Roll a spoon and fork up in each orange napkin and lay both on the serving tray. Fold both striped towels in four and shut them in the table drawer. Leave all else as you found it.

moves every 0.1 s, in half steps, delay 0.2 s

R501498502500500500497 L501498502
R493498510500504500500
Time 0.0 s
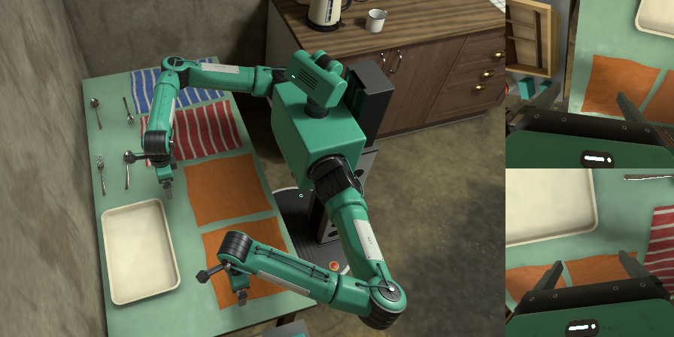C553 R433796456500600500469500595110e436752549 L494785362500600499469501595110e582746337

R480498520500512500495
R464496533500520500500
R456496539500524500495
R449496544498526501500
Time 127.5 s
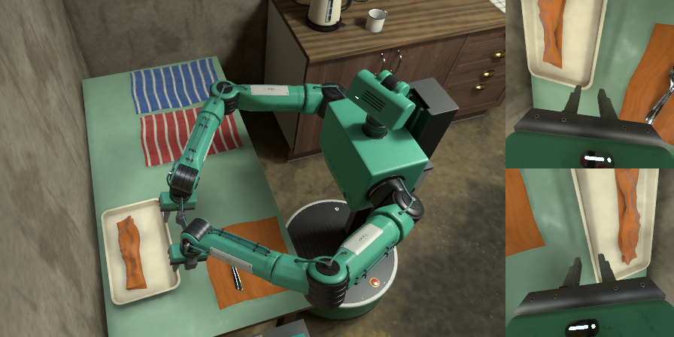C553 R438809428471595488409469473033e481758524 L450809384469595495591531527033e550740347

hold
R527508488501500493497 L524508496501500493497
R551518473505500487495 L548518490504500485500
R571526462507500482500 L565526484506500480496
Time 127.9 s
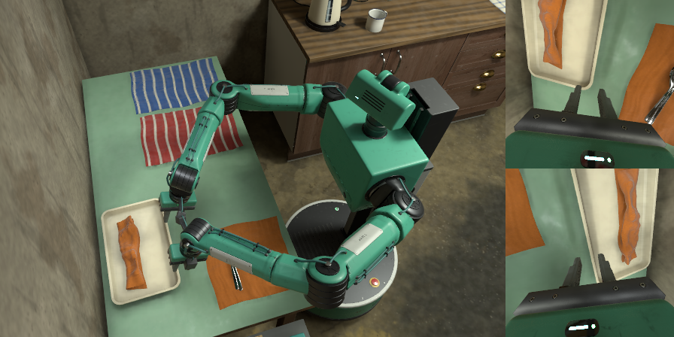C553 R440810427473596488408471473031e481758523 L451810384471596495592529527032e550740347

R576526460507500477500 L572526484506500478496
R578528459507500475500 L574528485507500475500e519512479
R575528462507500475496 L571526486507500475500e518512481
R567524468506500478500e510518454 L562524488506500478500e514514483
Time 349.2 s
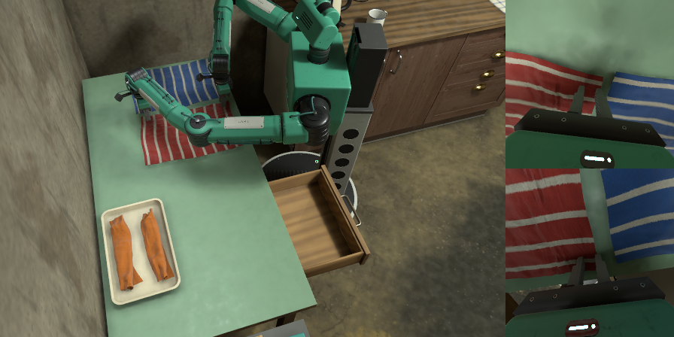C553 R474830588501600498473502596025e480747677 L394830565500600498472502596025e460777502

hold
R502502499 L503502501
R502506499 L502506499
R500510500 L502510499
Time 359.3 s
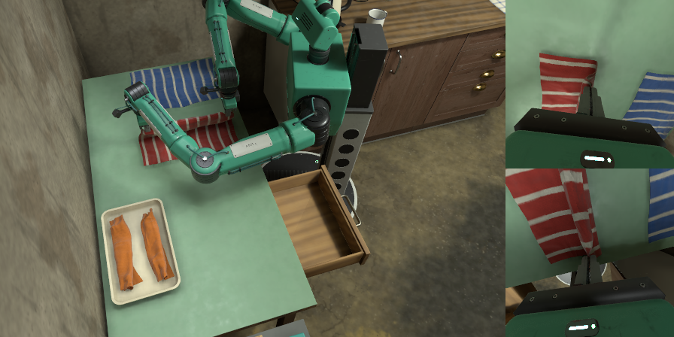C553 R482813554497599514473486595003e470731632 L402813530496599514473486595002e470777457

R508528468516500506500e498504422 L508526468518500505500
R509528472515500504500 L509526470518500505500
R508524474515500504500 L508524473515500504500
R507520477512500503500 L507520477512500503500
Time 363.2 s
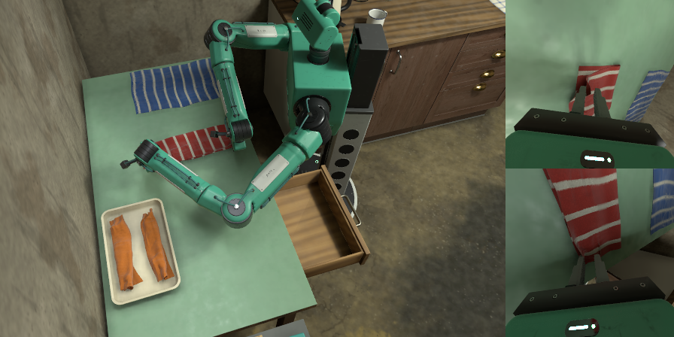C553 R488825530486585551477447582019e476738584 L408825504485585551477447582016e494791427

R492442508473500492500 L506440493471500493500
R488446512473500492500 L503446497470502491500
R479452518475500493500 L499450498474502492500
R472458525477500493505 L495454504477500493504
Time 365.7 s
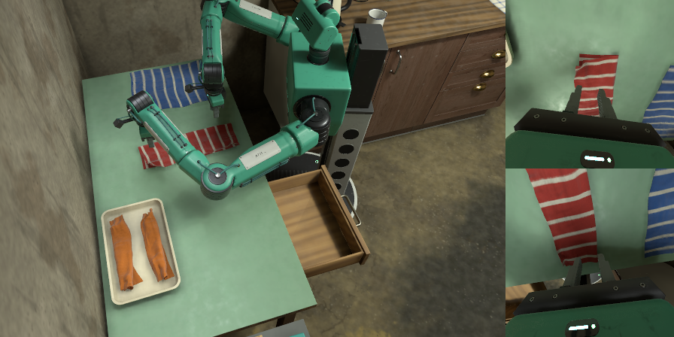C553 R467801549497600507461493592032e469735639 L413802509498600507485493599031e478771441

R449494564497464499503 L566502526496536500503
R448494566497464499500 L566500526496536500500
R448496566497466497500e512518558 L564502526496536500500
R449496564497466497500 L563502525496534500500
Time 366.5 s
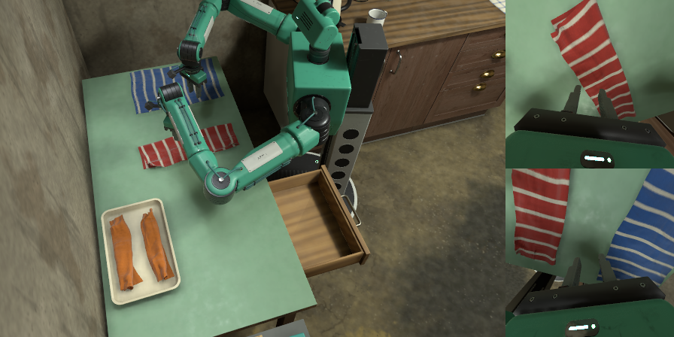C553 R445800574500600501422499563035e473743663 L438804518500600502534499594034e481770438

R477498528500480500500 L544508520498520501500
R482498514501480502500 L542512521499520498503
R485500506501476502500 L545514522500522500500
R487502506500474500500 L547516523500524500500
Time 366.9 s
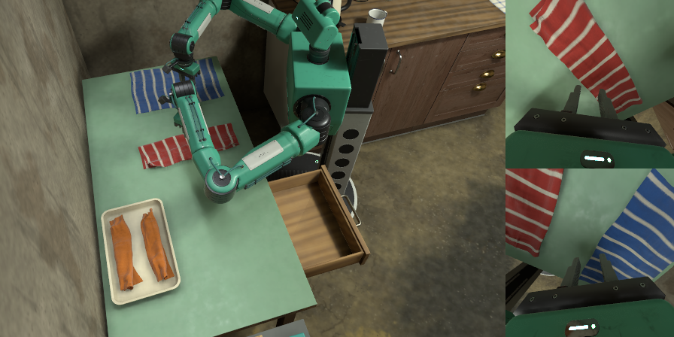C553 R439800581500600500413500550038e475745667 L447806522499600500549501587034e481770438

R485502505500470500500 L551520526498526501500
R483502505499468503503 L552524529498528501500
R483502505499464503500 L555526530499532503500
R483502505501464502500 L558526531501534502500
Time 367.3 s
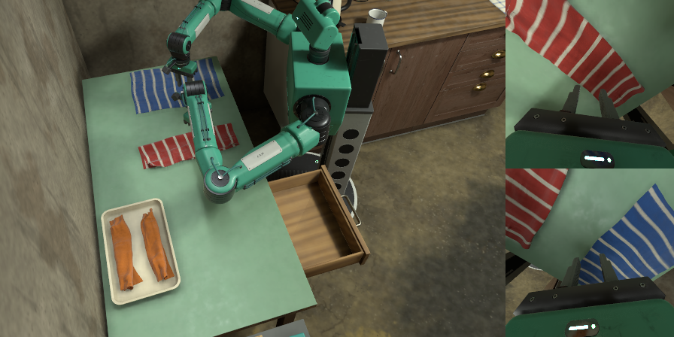C553 R435800582499600500405500531038e474748667 L457810527499600499564501577037e480772440

R483502505501464502500e498502496 L559526531500534500500
R483502505501464502500 L559526531498532501500e484510524
R483500505501464502500 L558524531498532501500
R483502505500466500503 L555522530500530500503
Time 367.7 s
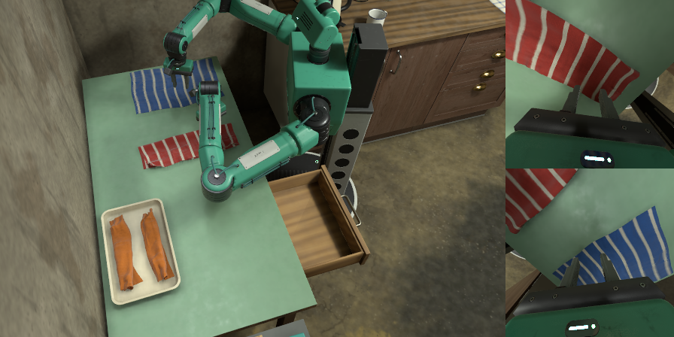C553 R431801583498600500400498505041e474748666 L469816534498600499580502560037e477775444

R485504505500468500500 L551524528500528500500
R486502504501472502500 L548520525501526502500
R488500503499476503500 L545518522499524503500
R490498502499480503500 L539516520498518501500
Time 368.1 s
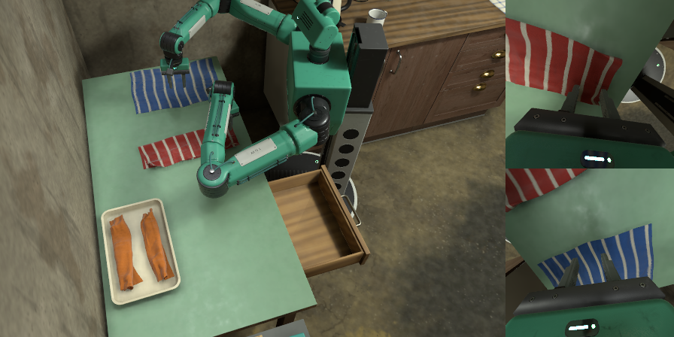C553 R427802584498600499402498481044e473750666 L479821540497600499591503541040e474778450

R495498502500488500500 L525510513500510500500
hold
hold
hold
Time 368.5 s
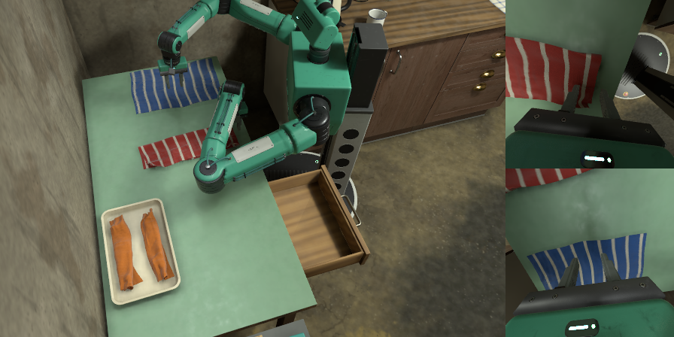C553 R425802584497600499405497469044e473751666 L486824543496600499595504531040e472780453

hold
hold
R502498499
R501498497 L501498497
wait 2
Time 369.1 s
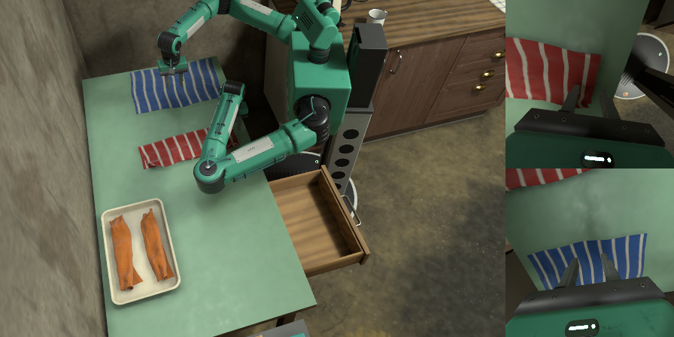C553 R425802584497600499405497470044e473751665 L486824543496600499595504531040e472780453

hold
L499510503
L496520502
L495526502
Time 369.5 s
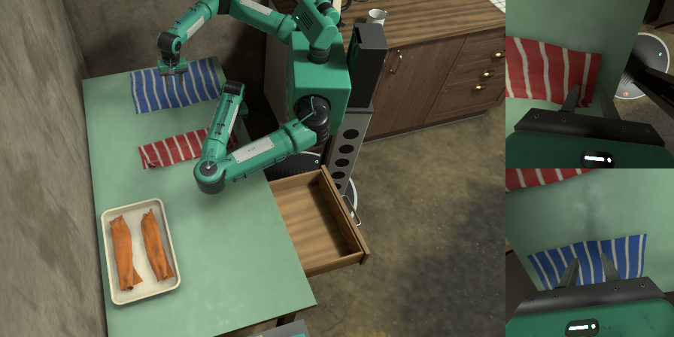C553 R425802584497600499405497470044e473751665 L485825543496600499595504531040e472780453

L495524502
L499518503
L501512502
L503510501
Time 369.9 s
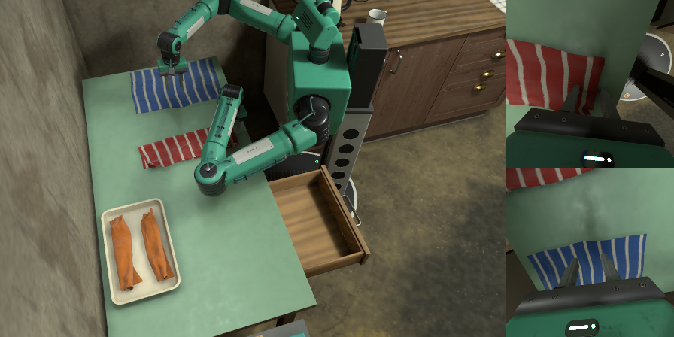C553 R425802584497600499405497470044e473751665 L484830544496600499595504531040e473783453

L502512499
L502510499
L500508500
L500504500
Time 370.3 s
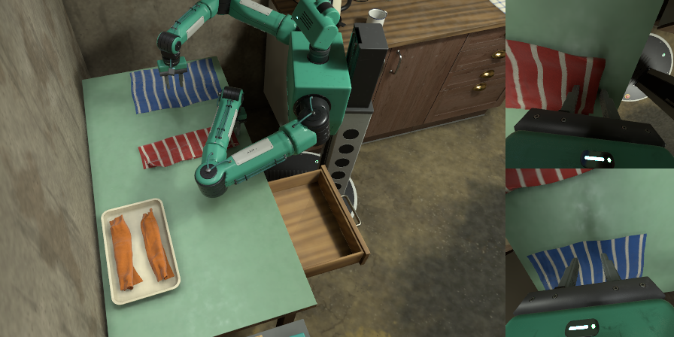C553 R425802584497600499405497470044e473751665 L484832543496600499595504531040e473785453

L500502500500500500495
L497502499
L497502499500500500491
L497502499
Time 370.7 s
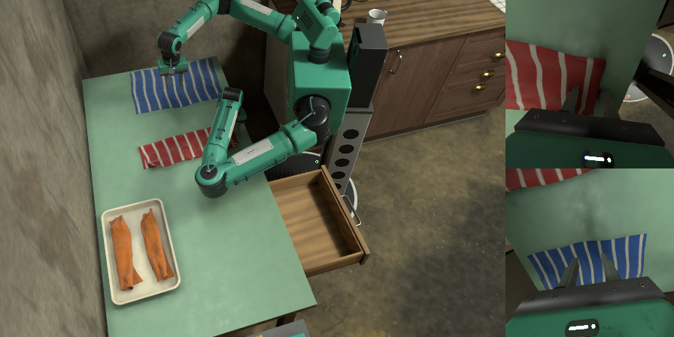C553 R425802584497600499405497470044e473751665 L484833543496600499595504531035e473785453

L497502499500500500493
hold
L497502497499500498494
L495502498
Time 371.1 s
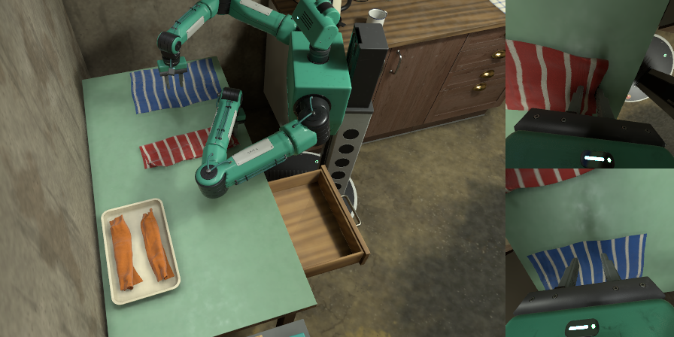C553 R425802584497600499405497470044e473751665 L483833543496600499595504531025e473785452

L495502498500500500495
hold
L497504497500500500494
L495504498
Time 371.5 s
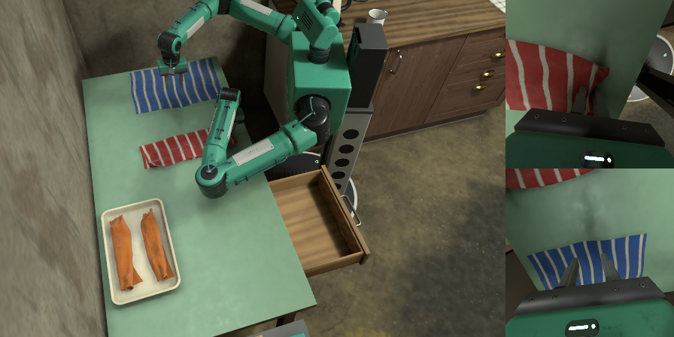C553 R425802584497600499405497470044e473751665 L482833543496600499595504531015e473785452

L497504497500500500497
L497504497
L497504497
L495504498
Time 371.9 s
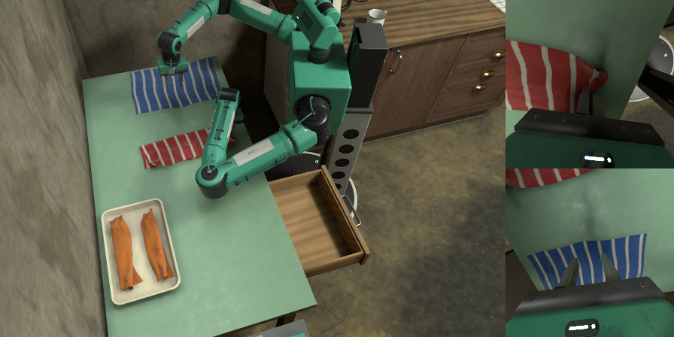C553 R425802584497600499405497470044e473751665 L481833543496600499595504531004e474784451

hold
L497504499
L497504499
hold
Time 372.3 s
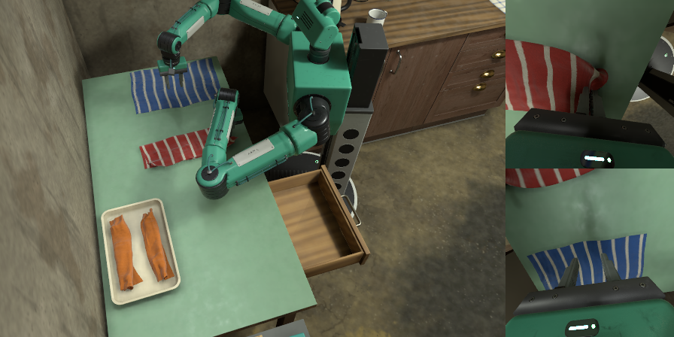C553 R425802584497600499405497470044e473751665 L480833542496600499595504531004e474784451

hold
hold
L495492498
L489480496
L484470494
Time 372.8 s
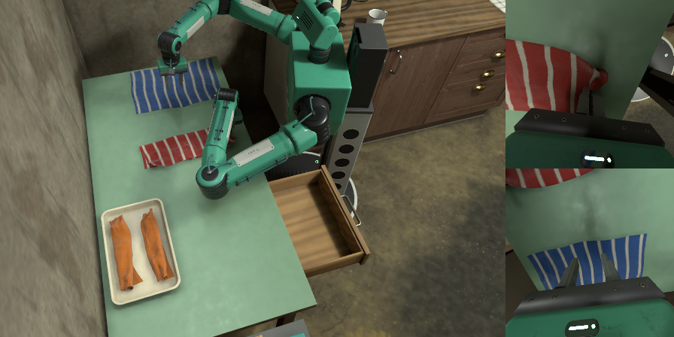C553 R425802584497600499405497470044e473751665 L480832542496600499595504531004e474784451

L482466495
L476462491
L469458490502500499500
L459454485
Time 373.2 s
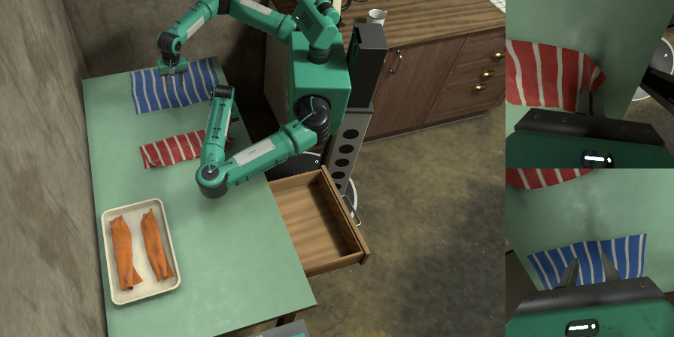C553 R425802584497600499405497470044e473751665 L475826541496600499595504531004e474780449

L452450484e505468487
L448446481499498498500e504464485
L444442481
L441438480501498497500
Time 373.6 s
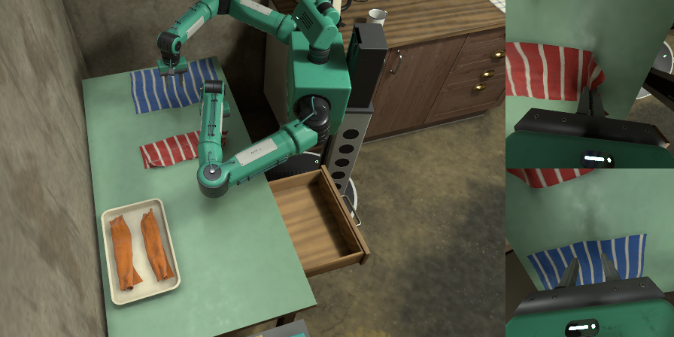C553 R425802584497600499405497470044e473751665 L465816537497600499595503531004e475773446

L444438481
L446442482
L449448483500500500500e502458499
L454452485e504446498
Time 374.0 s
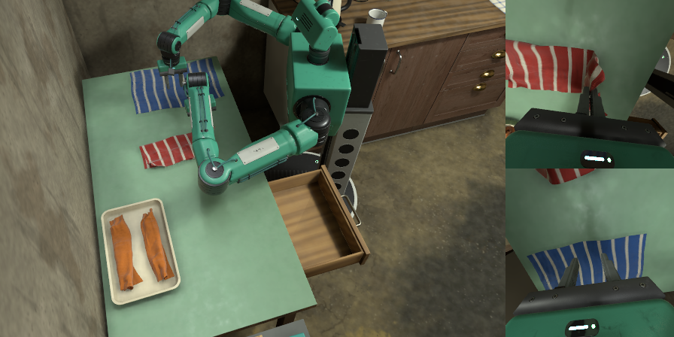C553 R425802584497600499405497470044e473751665 L453803533499600500595501532004e476768445

L461458486500500500500
L479474492
L492490497
hold
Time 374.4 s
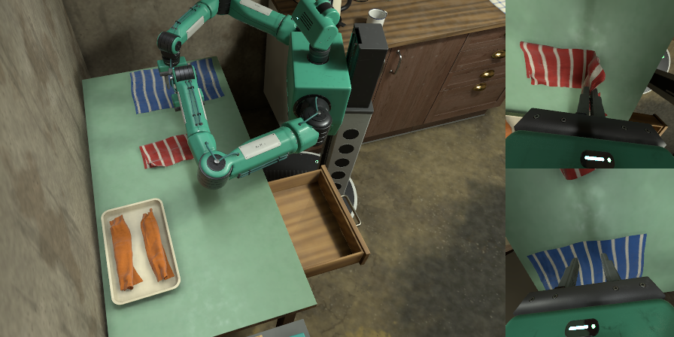C553 R425802584497600499405497470044e473751665 L445795530500600500595500532004e476760445

hold
hold
hold
hold
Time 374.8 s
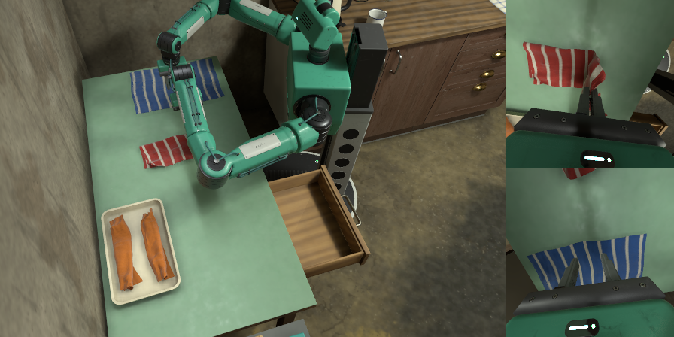C553 R425802584497600499405497470044e473751665 L445795530500600500595500532004e476760445

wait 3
L484506494502500495500
L466512487504500489500
L455516483503498488500
L456520484504498489500
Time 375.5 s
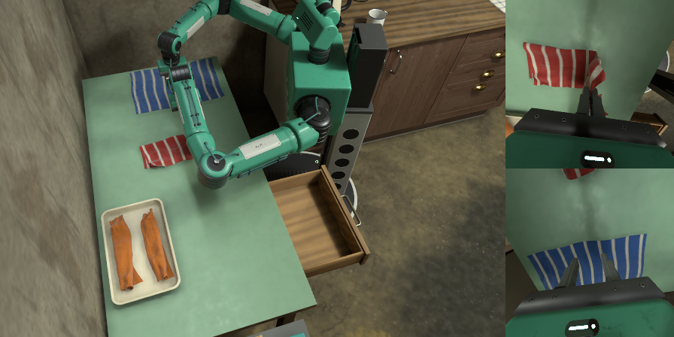C553 R425802584497600499405497470044e473751665 L441796529503600501595496532004e476761445

L456528484503500488500
L456534484505500487500
L453542483507500482500
L452546484507500482500e486522522
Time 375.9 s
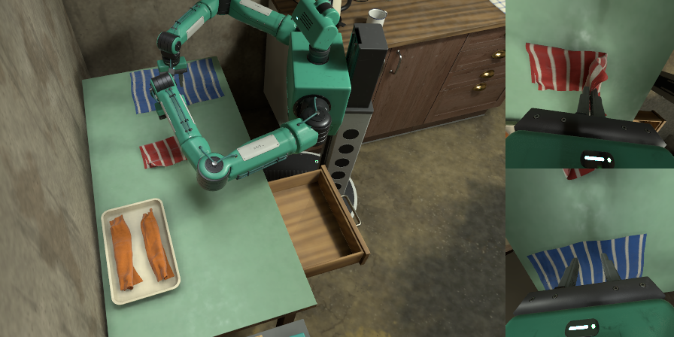C553 R425802584497600499405497470044e473751665 L432802525513599504594486532004e475766447

L453546483507500482500
L459540485506500484500
L463536486505500487500
L467534489502500490500
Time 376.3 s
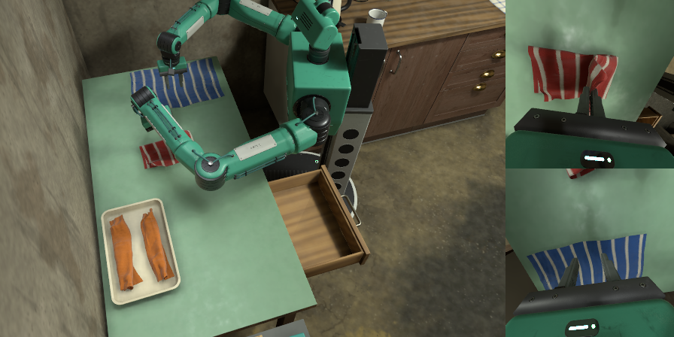C553 R425802584497600499405497470044e473751665 L423811522526596509591473531004e473769450

L468532488502500490500
L468534488503500488500
L467534489505500487500
L467532489505500487500
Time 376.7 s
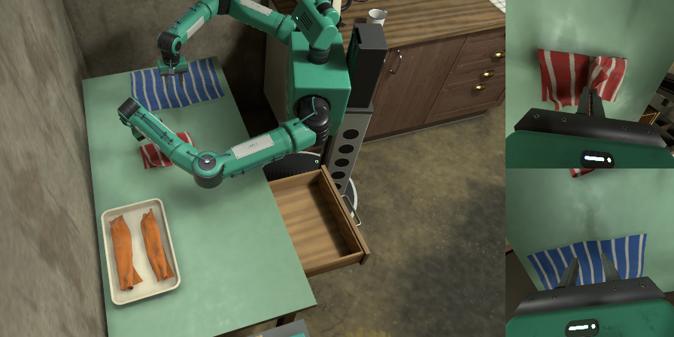C553 R425802584497600499405497470044e473751665 L414819519535593512588463530004e470775457

L468530488506500489500
L474526490504500489500
L486516493
hold
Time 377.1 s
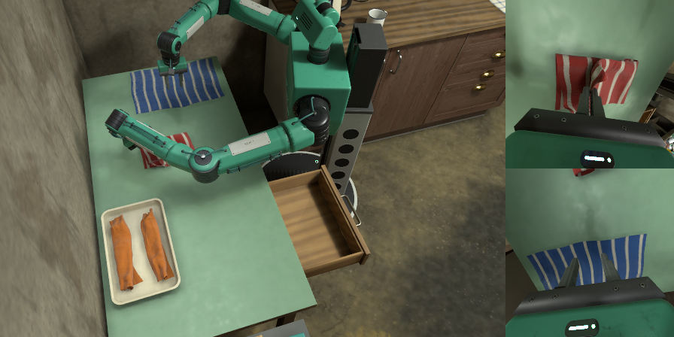C553 R425802584497600499405497470044e473751665 L408825516543589515584454528004e467777463

hold
hold
hold
hold
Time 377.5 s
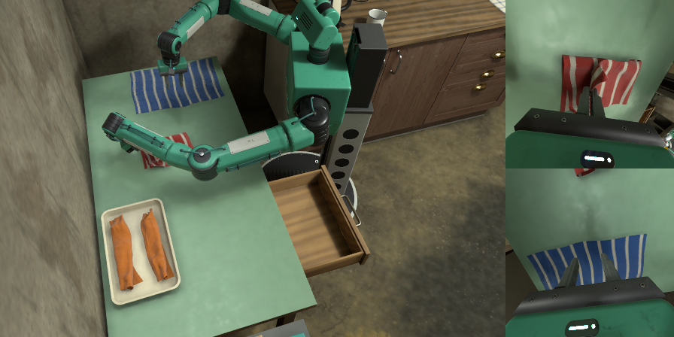C553 R425802584497600499405497470044e473751665 L407827516545588515583453528004e466778466

L495500498
L488502497
L484504494
L486504493500500500506
hold
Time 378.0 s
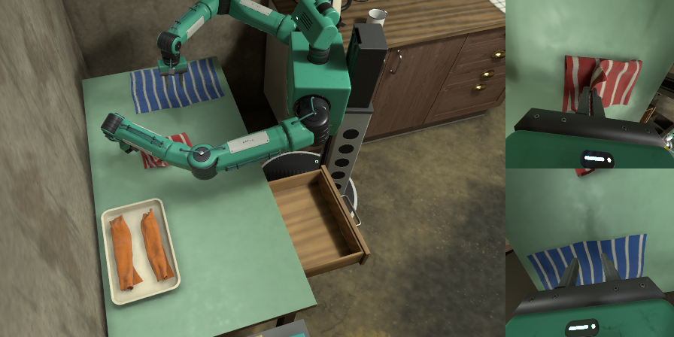C553 R425802584497600499405497470044e473751665 L405827515545588516583453528004e465778469

L500498500500500500509
L504498500
L503498501
L494496496
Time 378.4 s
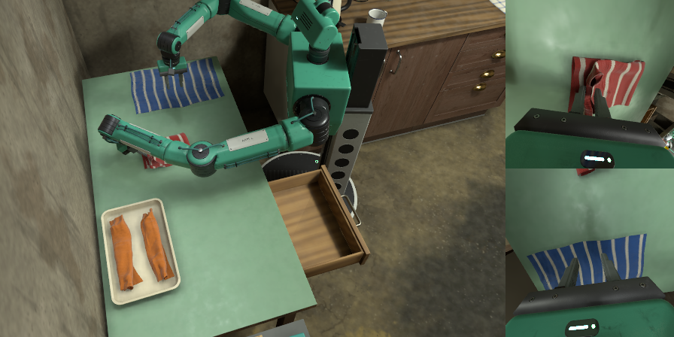C553 R425802584497600499405497470044e473751665 L403828515545588516583452528018e465778470

L486494493
L479492492
L476492491499500503500
L475492489
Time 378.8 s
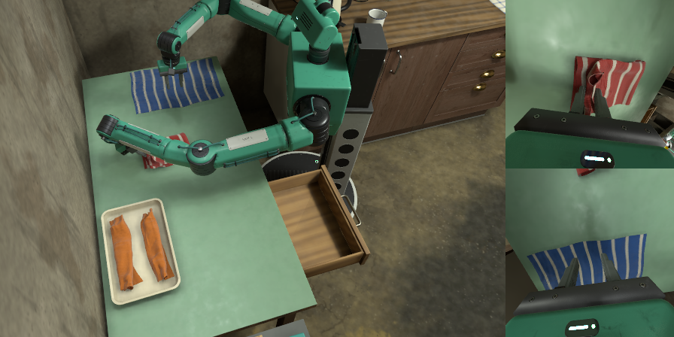C553 R425802584497600499405497470044e473751665 L401827514545588516583452528018e464777474

L480492489
L490484491497500508500
L499476492496500515500
L504468489494500520500e511476449
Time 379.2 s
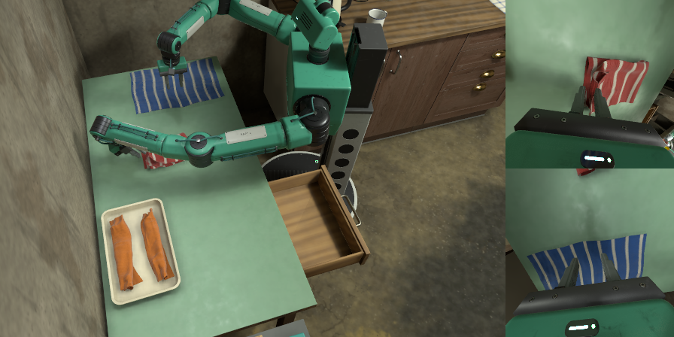C553 R425802584497600499405497470044e473751665 L396826512544588515584453529018e462775478

L504464489493500523500
R503498501 L502464490492500521500
L503468492493500518500
L515474494494500516500
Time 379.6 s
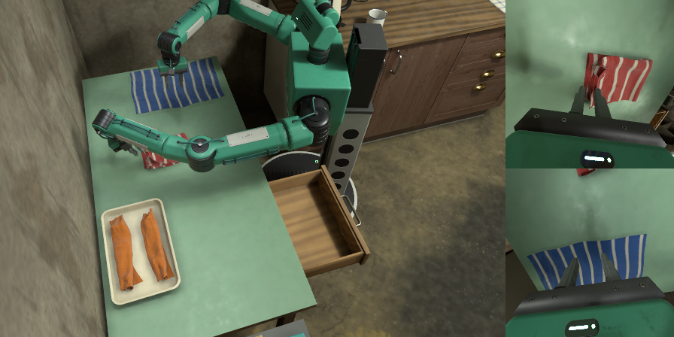C553 R425802584497600499405497470044e473751665 L396820509530595511590468531018e465770467

L532476493496500517500
L544474491495500519500
L551470491494500520500
L547470492493500518500
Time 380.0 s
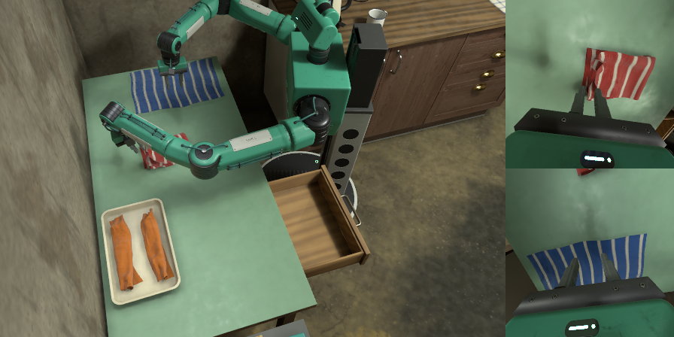C553 R425802584497600499405497470044e473751665 L399815508518598506593481532018e471768454

L539476494496500515500
L523486497497500508500
hold
L503498501500500500500
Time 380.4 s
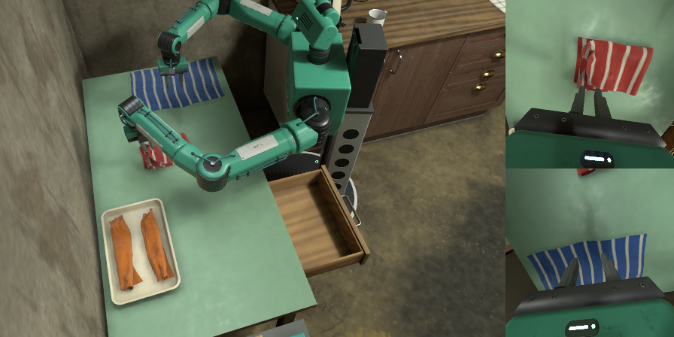C553 R425802584497600499405497470044e473751665 L408810506505600502595494532018e476766445

hold
hold
hold
hold
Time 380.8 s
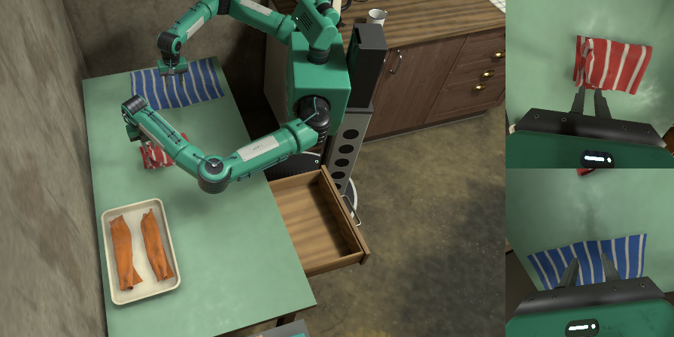C553 R425802584497600499405497470044e473751665 L408810506505600502595495532018e476766445

L521484478
L543468453501502502500e534484452
L556458434502502504500
L560458432502502504500
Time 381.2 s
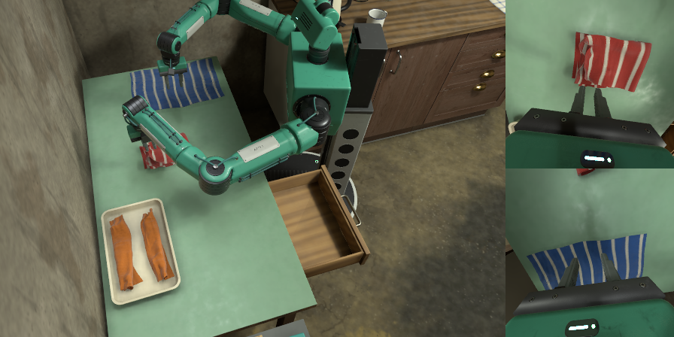C553 R425802584497600499405497470044e473751665 L411808503505600502595495532018e477766443

L560458432500502504500
R501500497 L562458431500504504500
R507504477501498502500 L562456431
R514508452499498503500 L561458434501502502500
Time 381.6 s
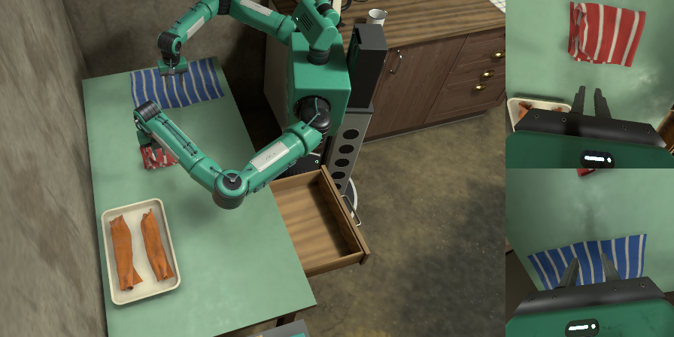C553 R425802584497600499405497470044e473751665 L424798487501600503595498530018e493762425

R517510435499498503500e480502454 L557464442501502502500
R517512429499498503503e478500446 L555470447501502502500
R520514421499496503500e478502440 L555476456
R522516416e478504431 L557482460
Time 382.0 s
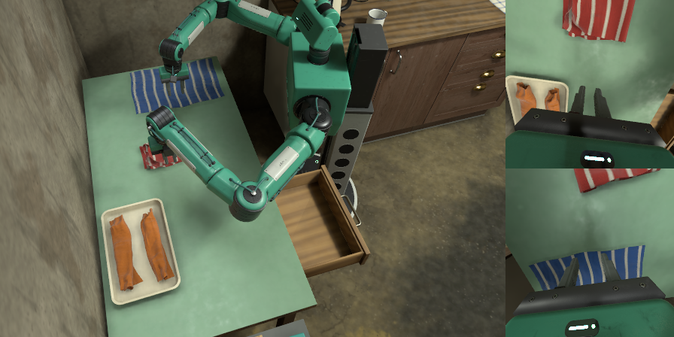C553 R427804573496600499405496468045e470751660 L435792476499600504596500528018e503761417

R521514414498496501500 L559484465
R522514416 L564486463
R522512420499498503500 L571488462
R520512426499498503500 L576488460
